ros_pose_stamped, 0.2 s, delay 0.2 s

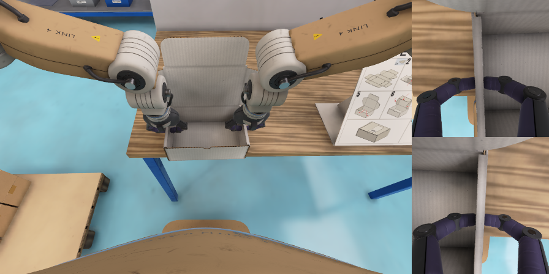R 430 -120 52, 26 0 -97, 4 -100 1, 4, tips 0 -12 129, 0 9 130. L 421 116 52, 26 1 -97, 3 -100 0, 5, tips 0 10 129, 0 -11 130. Base. Head 0 57. Camera 93 -1 537, 54 0 -84, 0 -100 0
right_pose: {position: {x: 0.4302, y: -0.1198, z: 0.0516}, orientation: {x: 0.991, y: 0.020, z: 0.131, w: 0.000}}
right_gripper: {position: 0.0043}
right_thumb: {thumb_x: 0.0000, thumb_y: -0.0117, thumb_z: 0.1294}
right_index: {index_x: 0.0000, index_y: 0.0092, index_z: 0.1303}
left_pose: {position: {x: 0.4213, y: 0.1161, z: 0.0523}, orientation: {x: -0.992, y: -0.016, z: -0.129, w: 0.003}}
left_gripper: {position: 0.0045}
left_thumb: {thumb_x: 0.0000, thumb_y: 0.0101, thumb_z: 0.1289}
left_index: {index_x: 0.0000, index_y: -0.0110, index_z: 0.1296}
base: {forward: 0.0000, left: 0.0000, turn_left: 0.000}
head: {pan: 0.001, tilt: 1.002}

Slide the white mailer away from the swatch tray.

right_pose: {position: {x: 0.4449, y: -0.0561, z: 0.0578}, orientation: {x: 0.992, y: 0.013, z: 0.129, w: 0.002}}
right_gripper: {position: 0.0000}
right_thumb: {thumb_x: 0.0000, thumb_y: -0.0034, thumb_z: 0.1244}
right_index: {index_x: 0.0000, index_y: -0.0051, index_z: 0.1220}
left_pose: {position: {x: 0.4393, y: 0.1796, z: 0.0582}, orientation: {x: -0.992, y: -0.010, z: -0.129, w: 0.002}}
left_gripper: {position: 0.0000}
left_thumb: {thumb_x: 0.0000, thumb_y: 0.0025, thumb_z: 0.1241}
left_index: {index_x: 0.0000, index_y: 0.0027, index_z: 0.1217}
base: {forward: -0.0001, left: -0.0001, turn_left: 0.000}
